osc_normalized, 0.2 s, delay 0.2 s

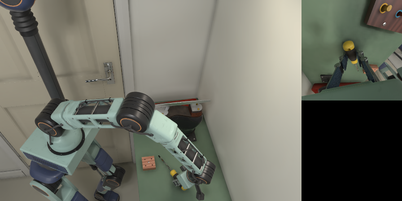R 502 89 808, -29 20 -94, -57 -82 -1, 32. Base. Camera 539 -384 1891, -23 61 -76, 94 35 0

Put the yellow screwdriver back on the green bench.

[0.000, 0.000, 0.000, 0.000, 0.000, 0.000, 0.35, 0.000, 0.000, 0.000]
